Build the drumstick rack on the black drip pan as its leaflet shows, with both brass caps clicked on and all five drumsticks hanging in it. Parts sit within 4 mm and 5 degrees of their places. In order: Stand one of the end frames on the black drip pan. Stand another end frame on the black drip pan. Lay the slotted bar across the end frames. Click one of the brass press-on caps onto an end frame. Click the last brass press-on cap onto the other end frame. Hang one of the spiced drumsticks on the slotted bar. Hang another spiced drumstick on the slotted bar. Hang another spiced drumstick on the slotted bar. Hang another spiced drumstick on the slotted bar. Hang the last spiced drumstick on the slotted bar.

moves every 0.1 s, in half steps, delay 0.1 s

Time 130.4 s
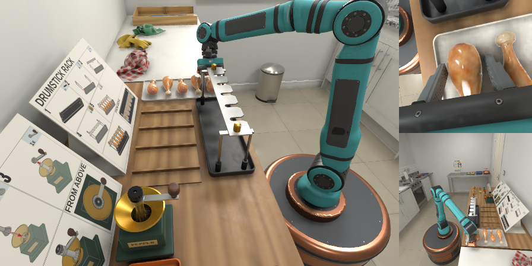C541 R517630480508586449401500485060

R502496499500500500492
hold
hold
R502498499502500500492
hold
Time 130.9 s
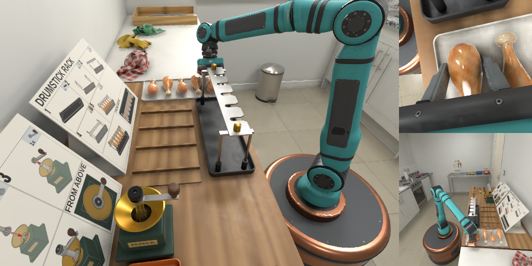C541 R517630480508586449401500485047

R502498499500500502492
hold
hold
hold
R502498499500500500492
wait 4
R503496497
hold
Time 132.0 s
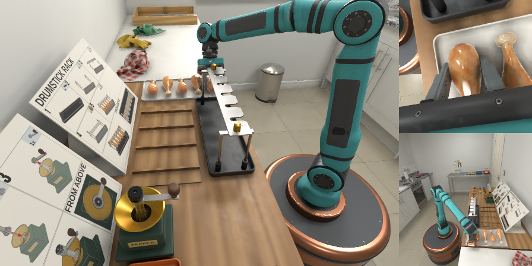C541 R517630480507586449401500485044

hold
hold
hold
R504468499502500500500
R509442496503498503500
R524434487509490513500
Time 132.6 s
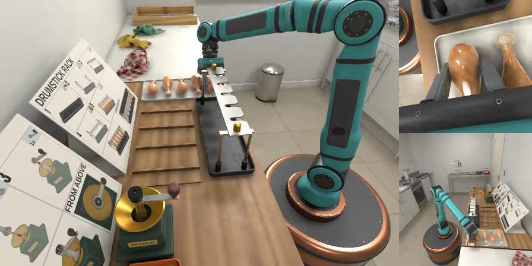C541 R517626480507586449401500485044

R541450477517482523500
R555474470522478528500
R559486469523478530500
R559496469523476530500
R559498469525476531500
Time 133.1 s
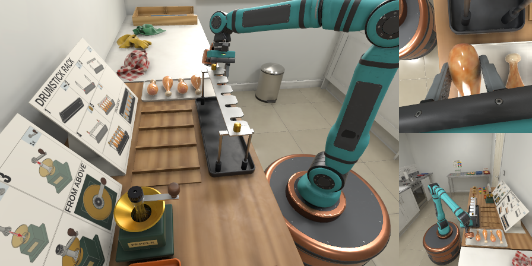C541 R526620475498592461405486471044

R559498469525476531500
R558496467525476531500
R555494468523476530500
R553494468525476531500
R551494467525476533500
